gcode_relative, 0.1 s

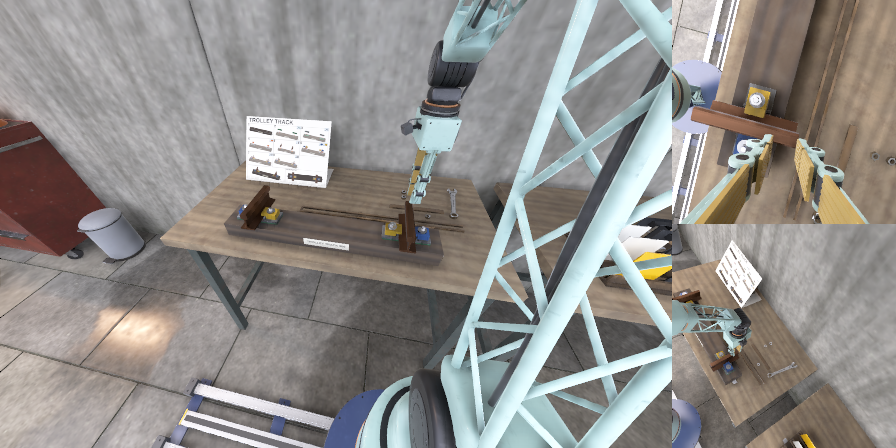R 545 -263 192, 0 1 -100, 92 -40 -1, 35. Base. Head -20 42. Camera 60 181 597, 70 -25 -67, -34 -94 0

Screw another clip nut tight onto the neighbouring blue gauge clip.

G91 G1 X5.6 Y-15.6 Z0.6 A0.1 B0.1 C7.7 S34.7
